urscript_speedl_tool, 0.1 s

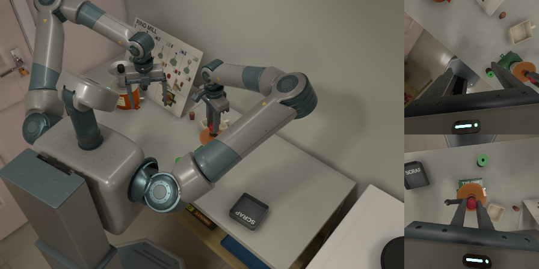R 37 1013 1005, 0 100 0, -54 0 84, 27. L -206 948 1067, 0 100 0, 99 0 15, 111. Base. Camera 1217, 0 72 69, 100 0 0

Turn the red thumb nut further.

speedl(in_tool([0.009, 0.000, 0.000, 0.00, 0.00, 2.26]), a=5) # right
rq_move(207) # right
speedl(in_tool([0.000, 0.000, 0.000, 0.00, 0.00, 0.00]), a=5) # left
rq_move(33) # left
set_base([0.000, 0.000, 0.00])
